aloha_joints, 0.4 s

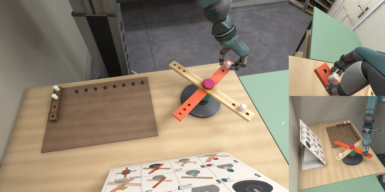R joints -68 72 66 5 0, 315 667 125, 0 0 -100, 38 92 0, 28, tips 15 25 124, 24 68 126, 6 68 125. Torso joints 820. Base. Camera 774 392 605, -51 -9 -86, -9 99 -5
[-1.184, 1.261, 1.148, 0.084, 0.004, 0.29, 0.015, 0.025, 0.124, 0.024, 0.068, 0.126, 0.006, 0.068, 0.125, 0.820, 0.000, 0.000, 0.000]

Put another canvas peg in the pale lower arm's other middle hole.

[-1.176, 1.178, 1.228, 0.086, -0.001, 0.29, 0.015, 0.025, 0.124, 0.024, 0.068, 0.126, 0.006, 0.068, 0.125, 0.820, 0.000, 0.000, 0.000]
